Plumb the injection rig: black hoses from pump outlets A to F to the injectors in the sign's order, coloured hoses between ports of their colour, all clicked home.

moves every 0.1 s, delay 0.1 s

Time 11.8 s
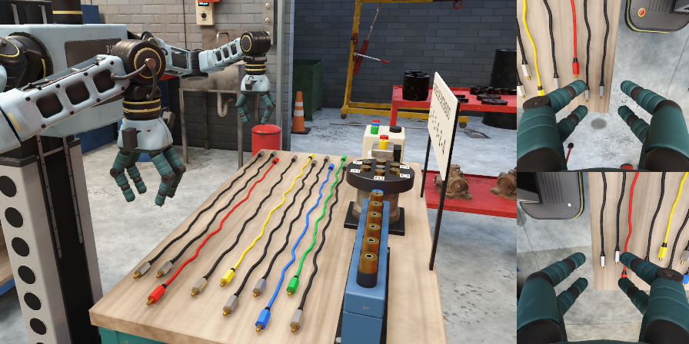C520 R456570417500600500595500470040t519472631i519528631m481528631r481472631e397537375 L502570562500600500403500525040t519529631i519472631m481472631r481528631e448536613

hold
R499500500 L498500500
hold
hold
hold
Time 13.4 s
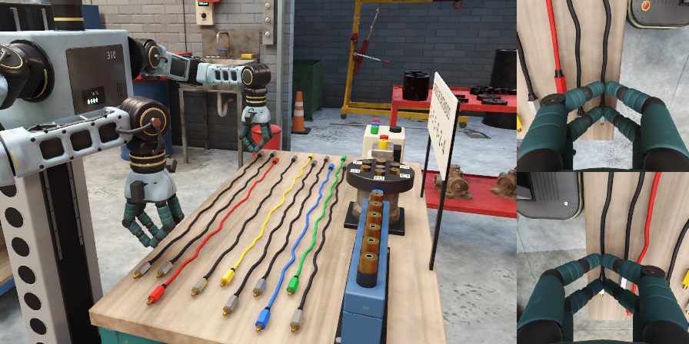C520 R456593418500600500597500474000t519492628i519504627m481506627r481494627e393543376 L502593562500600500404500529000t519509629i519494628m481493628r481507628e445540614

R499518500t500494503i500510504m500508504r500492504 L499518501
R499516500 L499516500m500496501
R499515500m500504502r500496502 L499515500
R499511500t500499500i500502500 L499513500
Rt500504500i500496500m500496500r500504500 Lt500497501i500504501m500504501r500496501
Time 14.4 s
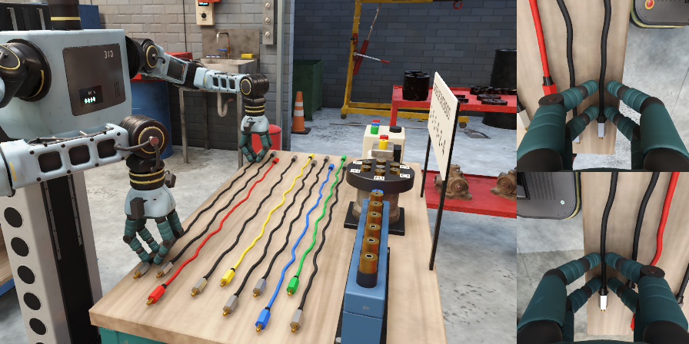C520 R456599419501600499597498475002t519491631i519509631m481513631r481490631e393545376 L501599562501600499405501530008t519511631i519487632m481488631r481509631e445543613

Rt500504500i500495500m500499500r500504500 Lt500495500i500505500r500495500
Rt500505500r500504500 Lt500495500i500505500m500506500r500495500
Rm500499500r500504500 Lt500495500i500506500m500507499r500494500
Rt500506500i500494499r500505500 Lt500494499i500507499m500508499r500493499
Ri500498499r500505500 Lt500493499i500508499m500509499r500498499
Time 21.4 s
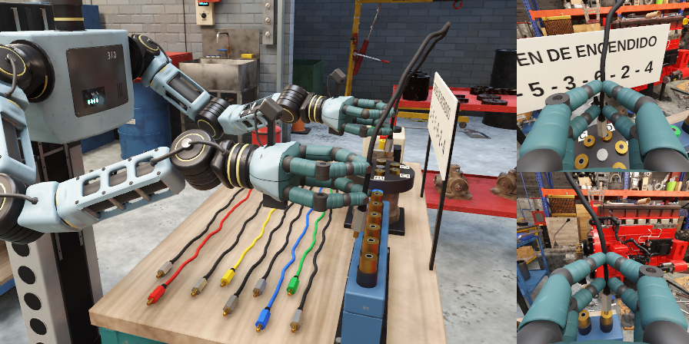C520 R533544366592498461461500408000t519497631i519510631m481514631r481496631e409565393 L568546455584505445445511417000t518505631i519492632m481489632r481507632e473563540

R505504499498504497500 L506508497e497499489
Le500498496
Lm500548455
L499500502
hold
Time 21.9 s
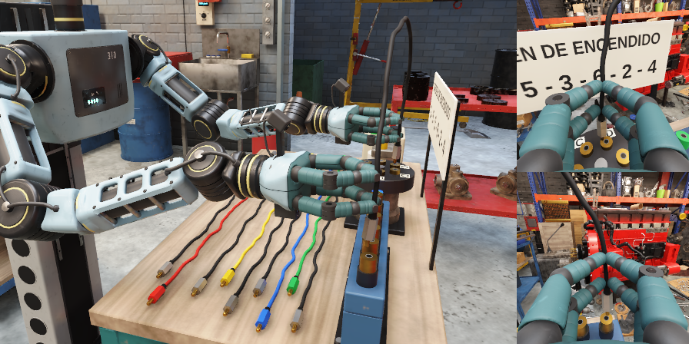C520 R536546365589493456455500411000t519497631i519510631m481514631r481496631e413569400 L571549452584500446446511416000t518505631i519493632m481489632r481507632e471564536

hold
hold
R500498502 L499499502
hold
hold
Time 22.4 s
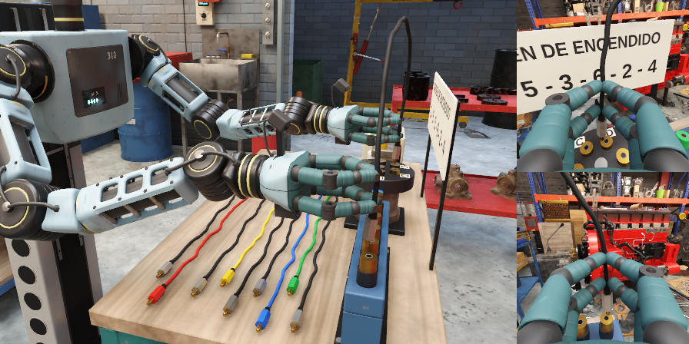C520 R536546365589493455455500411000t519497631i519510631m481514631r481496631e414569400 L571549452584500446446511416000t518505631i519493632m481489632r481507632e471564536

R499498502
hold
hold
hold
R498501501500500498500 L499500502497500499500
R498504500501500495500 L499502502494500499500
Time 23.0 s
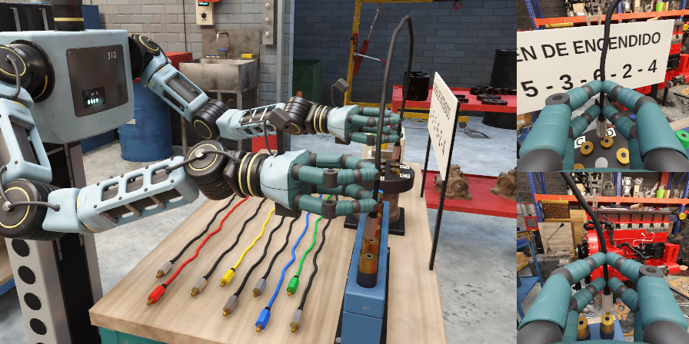C520 R536545365589493455455500411000t519497631i519510631m481514631r481496631e414569400 L571549452584500446446511416000t518505631i519493632m481489632r481507632e471564536

R498506500501500493500 L499504501492500499500
R497507499502500492500 L499503501491500500500
R497507500 L498504501
R498505500 L498503502
R499504501 L499504502
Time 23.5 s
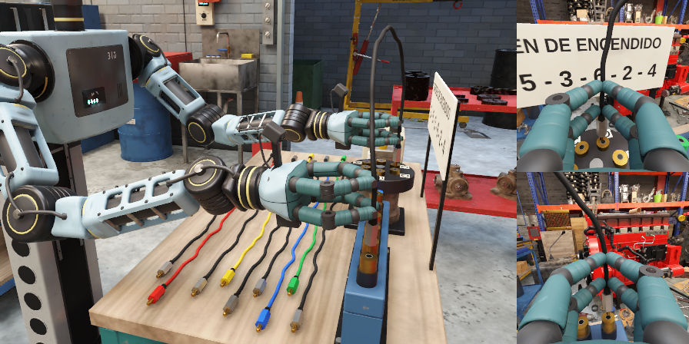C520 R536548365589487455456505410000t519497631i519510631m481514631r481496631e414574407 L571550452584494446446504416000t518505631i519493632m481489632r481507632e467567532

R499504502 L499505501
R499506501 L500507501
R500507501 L500507500
R500506500
L501506501
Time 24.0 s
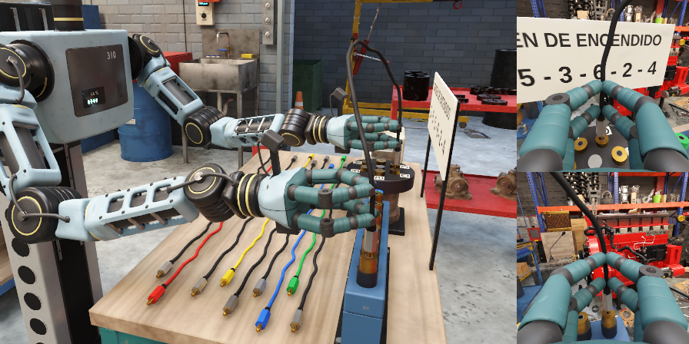C520 R535550365588486455456505411000t519497631i519510631m481514631r481496631e415575409 L571552452584493446446503416000t518505631i519493632m481489632r481507632e466567531

hold
hold
hold
L501505501
hold
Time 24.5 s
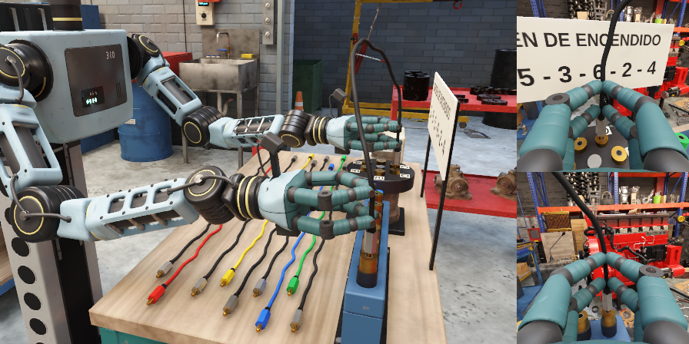C520 R535551365588485455456505411000t519497631i519510631m481514631r481496631e415575410 L571552452584492446446503416000t518505631i519493632m481489632r481507632e466567530

L501502502498499501500
L500497503495499501500
L500496504494500502500
hold
L499500502
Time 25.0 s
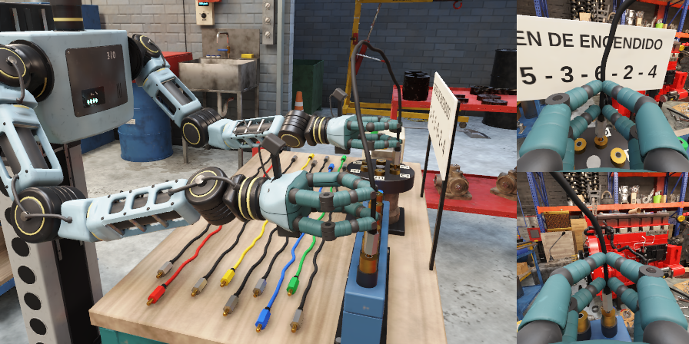C520 R536551365588486455456505411000t519497631i519510631m481514631r481496631e415575410 L571552453584491447447499415000t518505631i519493632m481489632r481507632e465568529

R499501501500500500500 L499503500
L499505500
L500507500
L499507501
hold
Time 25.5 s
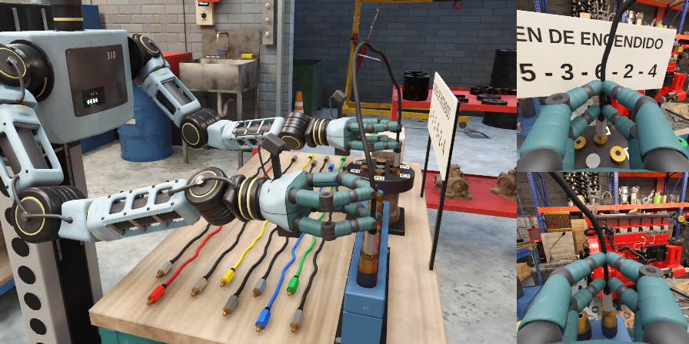C520 R536551365588485455456505410000t519497631i519510631m481514631r481496631e415575410 L571553453584491447446497416000t518505631i519493632m481489632r481507632e464568529

L500504501
hold
hold
R500501500500500501500
R500501499502500504500 L501501500502500503500
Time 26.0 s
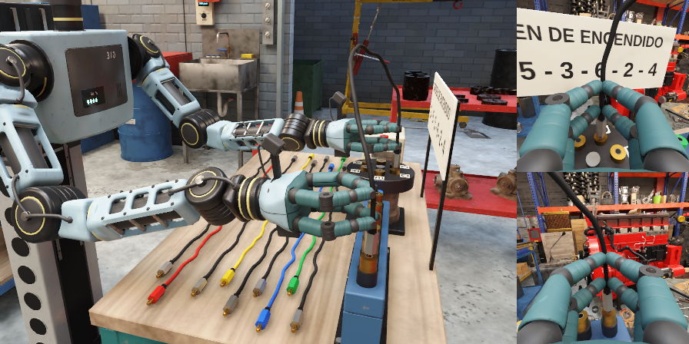C520 R536551365588485455456505410000t519497631i519510631m481514631r481496631e415575410 L571554453584490447446497416000t518505631i519493632m481489632r481507632e464568528

R501501499504500508500 L501501500504500506500e514493514
R502501499506499512500 L502501500505500508500
R502503499506499513500 L502502500505500508500
R502506498 L502506500504500506500
R502511499 L502510499
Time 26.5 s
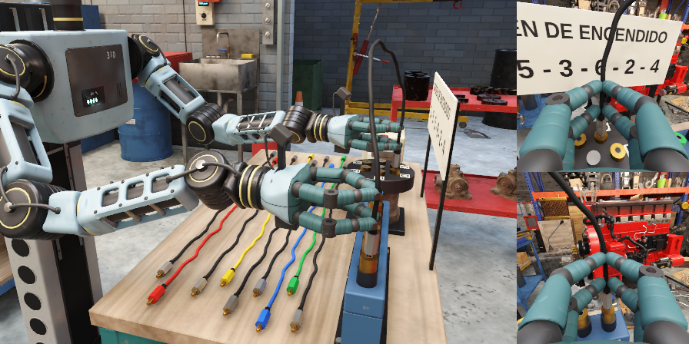C520 R537551364590499455456505411000t519497631i519510631m481514631r481496631e414570401 L571553453584500446446497416000t518505631i519493632m481489632r481507632e468566533

R503514498501500503500 L503513499
R504516498501500502500 L504515498
R503516498 L504515499
R501515499 L502514499
R502513500 L502510498
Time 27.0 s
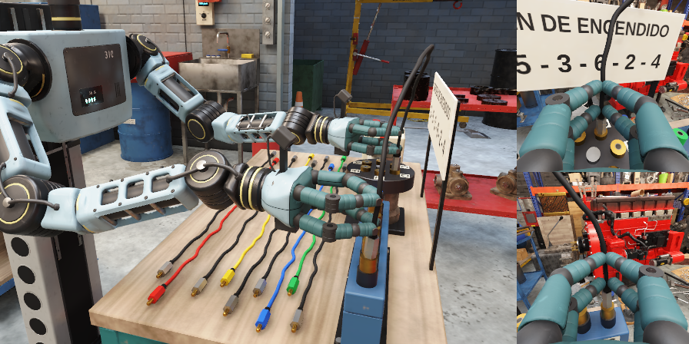C520 R537553364590500456456505410000t519497631i519510631m481514631r481496631e415569401 L572555452584501446446498416000t518505631i519493632m481489632r481507632e469564532

R505512500 L503510497
R507512498 L506511497
R507512496 L508511499
R505513495 L507511501
R503513494 L505511502
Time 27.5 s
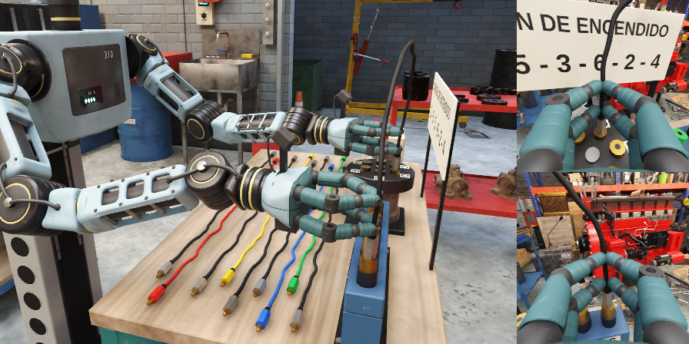C520 R537553364590500456456505410000t519497631i519510631m481514631r481496631e415569401 L572555452584501446446498416000t518505631i519493632m481489632r481507632e469564531

R502513496 L504511500
R503512498
R502508499 L502507499
R501504500 L501503500e503500508
R499500501 L500498501
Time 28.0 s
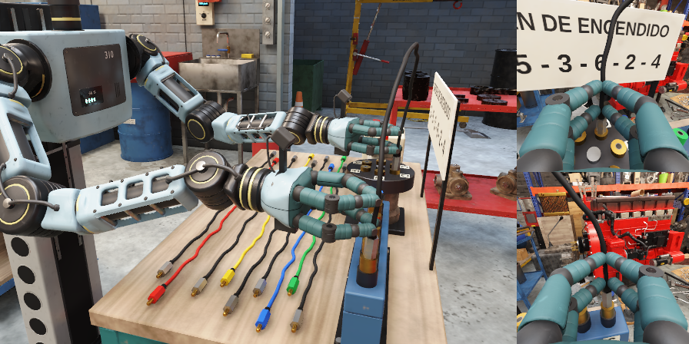C520 R537553364590500456456505410000t519497631i519510631m481514631r481496631e415569401 L572555453584501446446498416000t518505631i519493632m481489632r481507632e469565532

R498497502 L498495502
R497497502
hold
L498497502
L498497502
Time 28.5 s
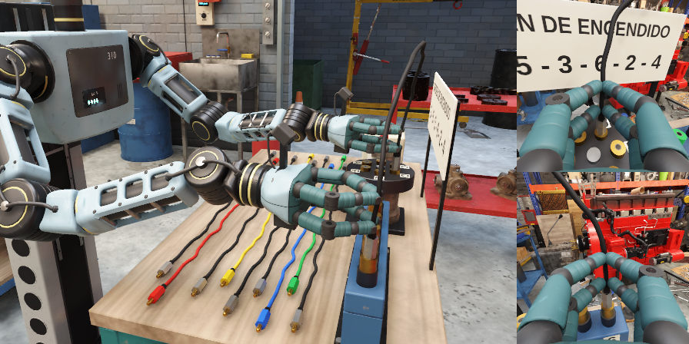C520 R537552364590502456456505411000t519497631i519510631m481514631r481496631e413569400 L572555453584503447447498415000t518505631i519493632m481489632r481507632e470565535

hold
R499498501501500501500 L498497501500500501500
R500497500504500507500 L500496501504500507500
R502497499507500514500t500531475i500453457m500453460r500543457 L502496500508500513500t500467475i500546456m500548456r500453455
R503497499509500519500t500523484i500461471m500460472r500535471 L503496499511500517500t500475483i500538470m500540469r500461469
R502497500509500520500t500506495i500482491m500479491r500513491e515469483 L502496499511500518500t500491494i500517489m500520489r500483489
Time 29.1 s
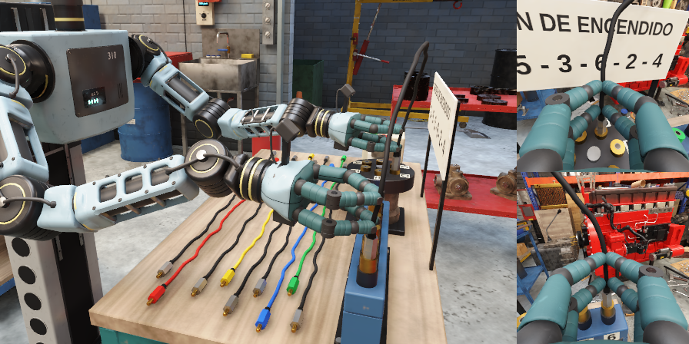C520 R537552364589510456455506411000t519497630i519510631m481514631r481496631e414566397 L572554452584510447447497415000t518505631i519492632m481489632r481507632e473562536

R497496502508499517500t500488500i500505499m500501499r500489499 L497496502510500516500t500510499i500493498m500496498r500508498
R490496506506499513500t500491501i500504500m500499500r500491500 L490495507507500512500t500506500i500496499m500499499r500505499
R477495512505499509500t500481501i500516500m500510500r500481500 L478494514505501508500t500518501i500484500m500487499r500516499
R468493517503500506500t500491501i500508501m500506501r500491501 L469493520504501506500t500511501i500491501m500493500r500509500e500510524
R466492518502498504500t500486500i500515500m500514500r500485500 L466492524503501505500t500515500i500484500m500485500r500515500e499511528
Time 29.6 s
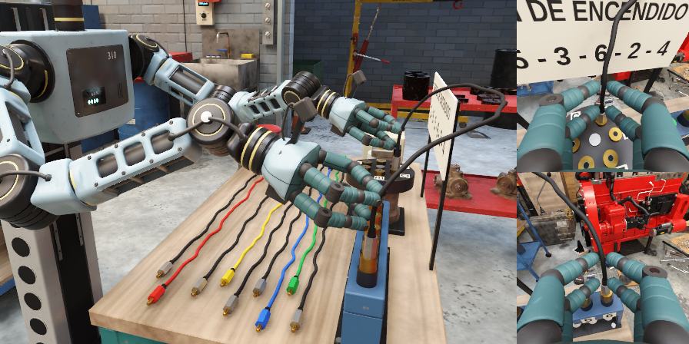C520 R536551365585533458454505411008t519488631i519512631m481513631r481488631e416558391 L571553453580533450448498415006t518512630i519489630m481489631r481511631e478555538

R469491516501495503500t500492500i500510500r500491500 L466491526503500505500t500508500i500490500
R472491514501490504500i500508500 L469492528504501507500i500492500
R473492514502486506500 L471492530505502508500
R473494515502482507500 L473494532507504510500
R474494516502480508500 L474495534508504511500
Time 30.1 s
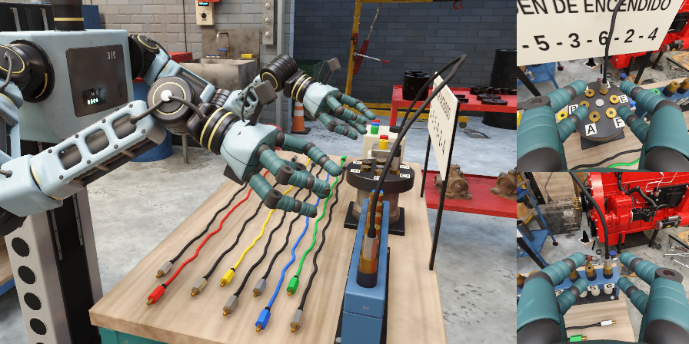C520 R521548372585541467463504407040t519472631i519528631m481527631r481472631e405557385 L556550465575544451446498416039t518528631i519472631m481472631r481528631e477559550

R474496516502479509500 L475497535508505512500
R474496516501478509500 L477498536509505512500e503492525
R474498517501479509500e480481487 L478499537509506512500
R475499517500479509500e484483490 L480500538509506512500
R475499518500479510500 L480501538509507511500
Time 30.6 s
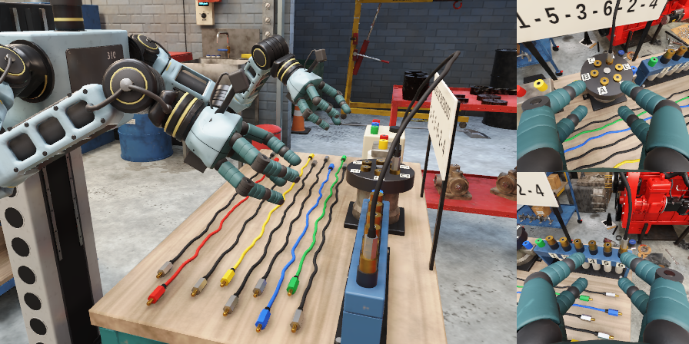C520 R510547379585553495492503400041t519472631i519528631m481528631r481472631e394550378 L545549479563561452440499420040t518528631i519472631m481472631r481528631e478557561

R476500517499479510500 L481502538509507511500
R476502518499480510500 L481503538509508510500
R476503518498480510500 L482504539509508510500
R476504518497481510500 L483505539509509510500
R477504518496481510500 L484505539509510510500
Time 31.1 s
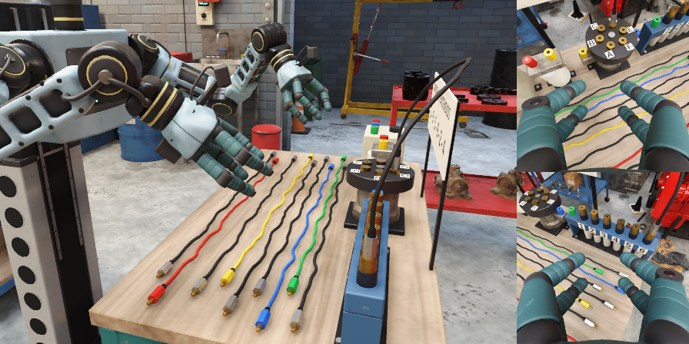C520 R500548388574565518521503402041t519472631i519528631m481528631r481472631e390545376 L536550495547576455432500427040t518528631i519472631m481472631r481528631e477554572

R478505519496481511500 L484505539509511509500
R478506519495481511500 L484506539510512508500
R478508519495482511500 L484507539510512508500
R478508519494483510500 L485508539510513507500e493488525
R479509519493483510500 L485509539510514507500e492481530
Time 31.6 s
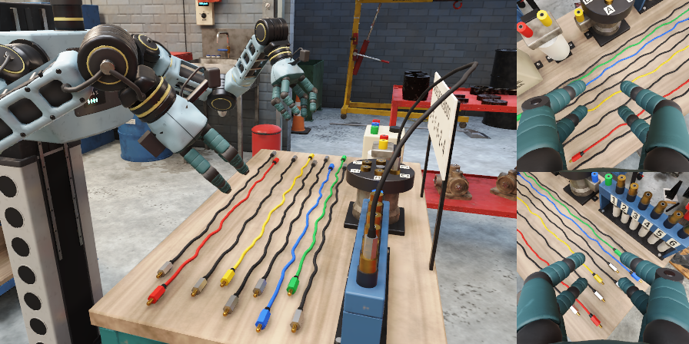C520 R490551396556577531547502412041t519472631i519528631m481528631r481472631e390543375 L529553512530587460420500440040t518528631i519472631m481472631r481528631e474552581

R479510519493483509500 L486509539510514506500e490476533
R480511520492483509500 L486509539510515506500e489479529
R480512519492483509500 L486510538510516505500e488480526
R480513519491484510500 L486510538510517505500e487481524
R480514519490484509500 L486511538510517504500
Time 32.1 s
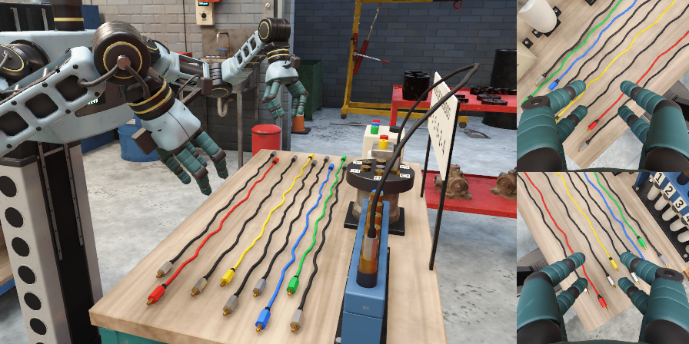C520 R481556404536587534567501426041t519472631i519528631m481528631r481472631e393543375 L522557529514594469409500459040t518528631i519472631m481472631r481528631e470543595

R481515519489485509500 L486512538510518503500
R482516518489485508500 L486514537510519502500
R483517518489485508500 L487515536510519502500
R483518517489486507500e510500502 L487516536510520502500
R484520517488486507500e510497501 L487518535510520501500
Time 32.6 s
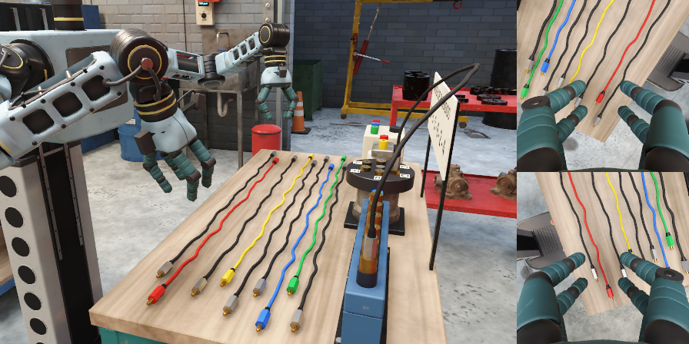C520 R472563412517595525583500444041t519472631i519528631m481528631r481472631e397543376 L517563545504598481401501485040t518528631i519472631m481472631r481528631e463538604

R485522515487486507500e510497501 L488519534510521500500
R488522513487486506500e513498503 L489521530510521499500
R491521510487487506500e514497503 L491522525509521499500
R494519506489489505500e512495502 L493522518508519499500
R496516504491491504500e510493501 L496519511506516499500
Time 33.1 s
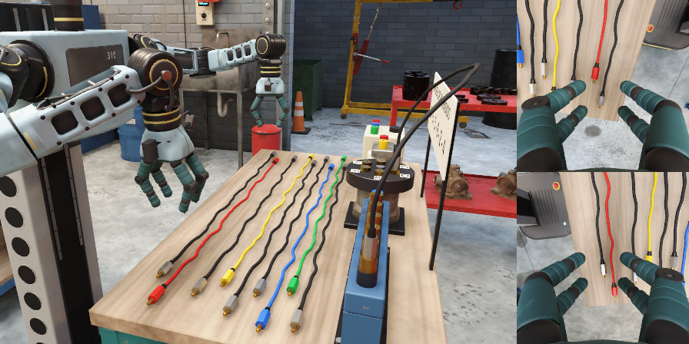C520 R467572418504600509593499462041t519472631i519528631m481528631r481472631e401542377 L512572559500600495401501516040t518528631i519472631m481472631r481528631e455533611

R497511502494494502500e506495500 L497512505504510499500
hold
L498501500
hold
hold
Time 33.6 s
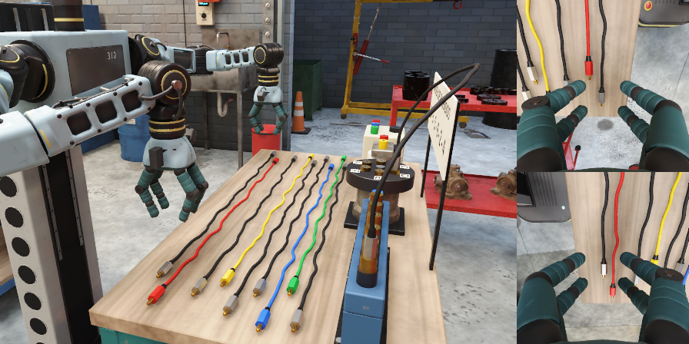C520 R466577419500600500595500470041t519472631i519528631m481528631r481472631e404541377 L511577562500600500405500531040t518528631i519472631m481472631r481528631e453532612

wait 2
R499500499 L499499499
R499500498
hold
L499499499
R499500500
hold
L499500500
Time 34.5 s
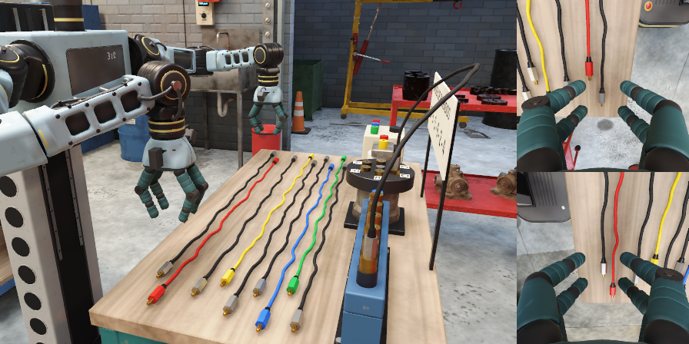C520 R466577418500600500595500470041t519472631i519528631m481528631r481472631e404540377 L511577562500600500405500530040t518528631i519472631m481472631r481528631e454532612

R499501500t500512500i500488500m500488500r500512500 L499503502t500489500i500511500m500511500r500489500
R499505500 L500509505t500492498i500513497m500513497r500487497
R499508500t500512500i500488500m500488500r500512500 L501515508t500497500i500503500m500504500r500497500
R499511501t500505499i500492498m500492498r500508498 L501520509500501500500t500497500i500504500m500504500r500496500
R499512501t500516493i500476489m500477489r500524489 L501521510t500488497i500517494m500518494r500483494
R499513500t500506498i500491497m500491497r500509497 L501522511t500497501i500502501m500502501r500498501
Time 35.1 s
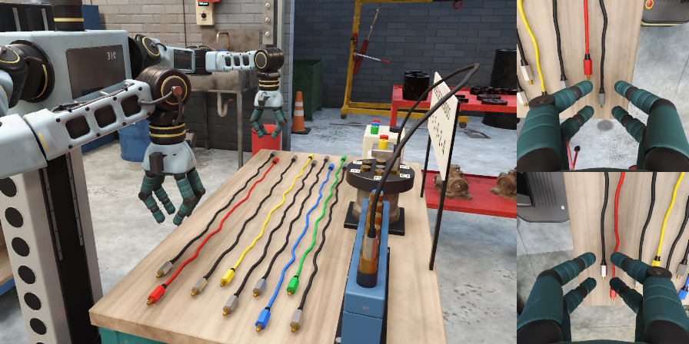C520 R466579418500600500595500470016t519484631i519517631m481516631r481483631e403541377 L512580564500600500405500530025t518521630i519480630m481481630r481520630e452532613

R499512500t500513494i500481490m500481490r500519490 L502522511t500491497i500513495m500514495r500487495
R498512500500499500500t500496502i500504503m500503502r500497502 L502522511t500504502i500493503m500493503r500507503
R498512500t500494503i500509504m500507504r500492504 L501521509
R499513500m500508504 L500519506501501500500m500491503
R499513501 L499517503
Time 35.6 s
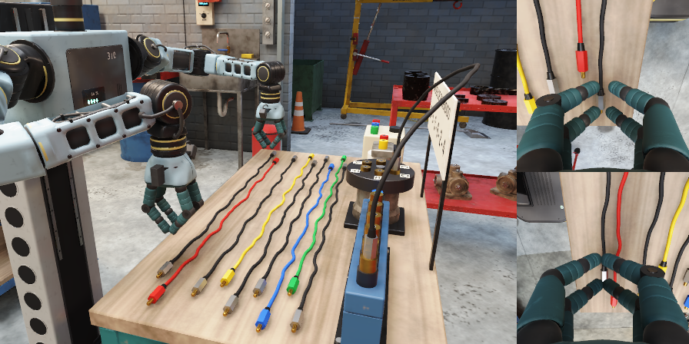C520 R465585419500600500596500471001t519490629i519507628m481508629r481492629e402543377 L513591568500600500405500531013t518516630i519486630m481487630r481514630e451531613

R499513501 L499515500
R499512500i500501501 L497512500
R499512500500499499500 L493507501
R499512500 L492501501
R498513500 L496497499
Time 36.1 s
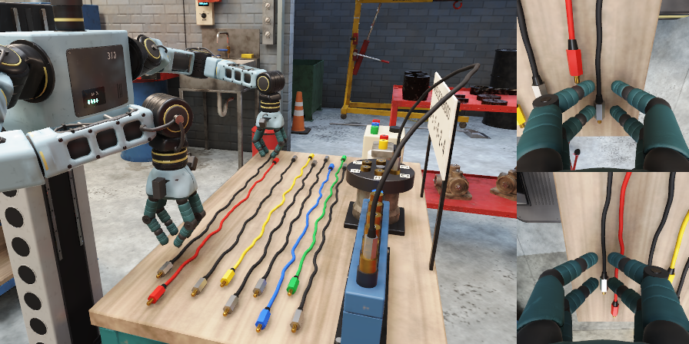C520 R466590419500600500596500471011t519487631i519514631m481514631r481486631e401545378 L513598569500600501405499532019t518517631i519483631m481483631r481517631e450532613

R499512500 L499496492500501500500
R499510500 L497499481500504500500
R499510500 L495503478500505500500
R499512500 L495508484
R499515500 L497511494
